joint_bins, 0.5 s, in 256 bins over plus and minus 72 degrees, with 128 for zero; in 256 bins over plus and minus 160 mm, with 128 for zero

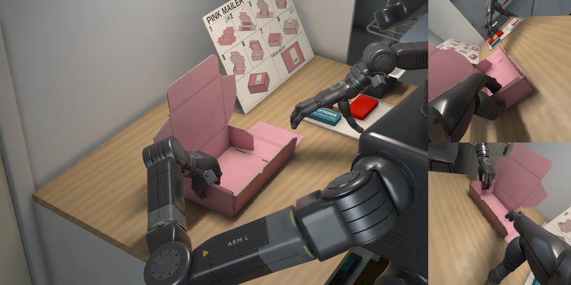R joints 44 81 -50 126 88 -44 2, 373 -238 98, -10 20 -98, 77 64 5, 96, tips 15 -36 107, 21 130 107, 4 130 108, -13 131 104, -30 123 86. L joints 56 38 -56 93 90 -63 -45, 485 88 48, 3 -13 -99, -13 98 -14, 18, tips 15 -35 123, 24 -69 125, 6 -68 125, -10 -41 60, -22 -39 55. Torso joints 239. Base. Camera -302 944 1044, 54 -60 -59, -75 -67 0

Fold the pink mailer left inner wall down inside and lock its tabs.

128 128 128 128 128 128 128 255 128 128 128 128 128 128 128 128 128 128 128 128 128 128 128 112 130 143 125 151 138 103 4 128 126 128 128 129 127 128 129 127 128 127 122 128 127 124 128 128 128 128
